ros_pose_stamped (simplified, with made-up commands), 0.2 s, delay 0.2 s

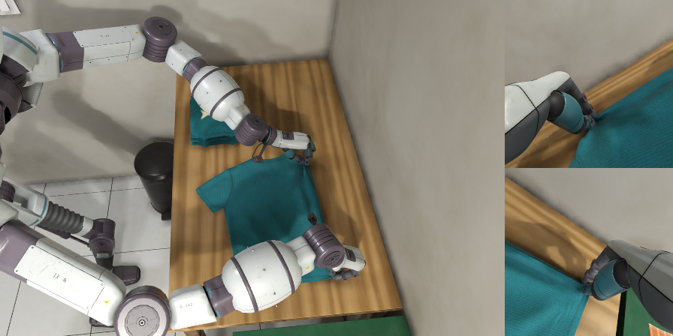R 935 -270 32, -19 0 -98, 98 -1 -19, 0, tips 22 49 154, 31 66 155, 6 62 153. L 911 149 31, 38 -1 -93, -93 -1 -38, 0, tips 19 -47 153, 30 -60 154, 6 -62 155. Base. Camera 684 -688 1181, 2 58 -81, 100 -9 -3
right_pose: {position: {x: 0.9348, y: -0.2701, z: 0.0323}, orientation: {x: -0.707, y: -0.700, z: 0.067, w: 0.066}}
right_gripper: {position: 0.0000}
right_thumb: {thumb_x: 0.0219, thumb_y: 0.0490, thumb_z: 0.1538}
right_index: {index_x: 0.0308, index_y: 0.0660, index_z: 0.1554}
right_middle: {middle_x: 0.0055, middle_y: 0.0620, middle_z: 0.1531}
left_pose: {position: {x: 0.9108, y: 0.1485, z: 0.0310}, orientation: {x: -0.696, y: 0.692, z: -0.139, w: 0.132}}
left_gripper: {position: 0.0000}
left_thumb: {thumb_x: 0.0193, thumb_y: -0.0472, thumb_z: 0.1535}
left_index: {index_x: 0.0304, index_y: -0.0601, index_z: 0.1542}
left_middle: {middle_x: 0.0064, middle_y: -0.0620, middle_z: 0.1551}
base: {forward: 0.0000, left: 0.0000, turn_left: 0.000}

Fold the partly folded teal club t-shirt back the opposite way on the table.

right_pose: {position: {x: 0.9271, y: -0.2709, z: 0.0388}, orientation: {x: -0.708, y: -0.701, z: 0.058, w: 0.057}}
right_thumb: {thumb_x: 0.0269, thumb_y: 0.0895, thumb_z: 0.1340}
right_index: {index_x: 0.0285, index_y: 0.0385, index_z: 0.1422}
right_middle: {middle_x: 0.0066, middle_y: 0.0523, middle_z: 0.1481}
left_pose: {position: {x: 0.8987, y: 0.1490, z: 0.0384}, orientation: {x: -0.694, y: 0.692, z: -0.142, w: 0.139}}
left_thumb: {thumb_x: 0.0262, thumb_y: -0.0867, thumb_z: 0.1345}
left_index: {index_x: 0.0275, index_y: -0.0350, index_z: 0.1411}
left_middle: {middle_x: 0.0071, middle_y: -0.0472, middle_z: 0.1468}
base: {forward: -0.0001, left: 0.0000, turn_left: 0.000}
